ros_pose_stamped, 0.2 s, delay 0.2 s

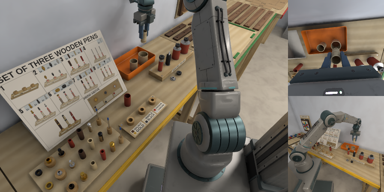R 395 -524 1036, 0 0 -100, -44 -90 0, 29. Base. Camera 217 312 1495, 12 -67 -73, -97 -23 5
pose: {position: {x: 0.3946, y: -0.5241, z: 1.0358}, orientation: {x: 0.974, y: -0.227, z: 0.000, w: 0.001}}
gripper: {position: 0.0288}
base: {forward: 0.0000, left: 0.0000, turn_left: 0.000}

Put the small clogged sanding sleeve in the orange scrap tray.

pose: {position: {x: 0.4451, y: -0.5290, z: 0.9516}, orientation: {x: 0.974, y: -0.227, z: 0.001, w: 0.003}}
gripper: {position: 0.0265}
